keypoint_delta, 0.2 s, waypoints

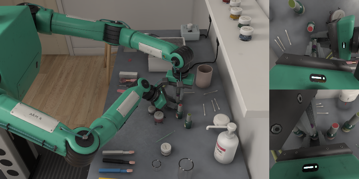R 142 817 847, 77 62 14, 17 1 -98, 29. L 149 771 849, -1 100 2, -94 -2 33, 16. Camera 842, -4 65 76, 100 6 0

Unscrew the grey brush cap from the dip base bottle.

R499500501505500473496500529 L499501499517501484488500514
